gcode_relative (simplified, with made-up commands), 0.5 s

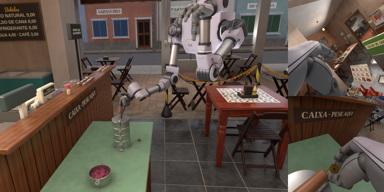R 451 -382 1023, 27 -7 -96, -26 -96 0, 17, tips 15 31 124, 22 64 125, 5 62 124, -12 41 57, -27 39 53. L 566 291 1588, 57 5 -82, -82 -2 -57, 96, tips 15 12 123, 26 -105 124, 5 -106 125, -16 -106 122, -40 -102 103. Base. Camera 1230 826 1601, -60 -73 -31, -77 64 -3

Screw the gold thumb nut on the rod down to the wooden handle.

T1 G91 G1 X-0.1 Y0.1 Z0.6 A0.0 B0.0 C0.0 S23.9
T1 M100 (thumb) -3.0 -25.5 7.0
T1 M100 (index) 1.1 15.7 4.3
T1 M100 (middle) 0.0 13.0 3.8
T1 M100 (little) -0.4 0.7 -0.5
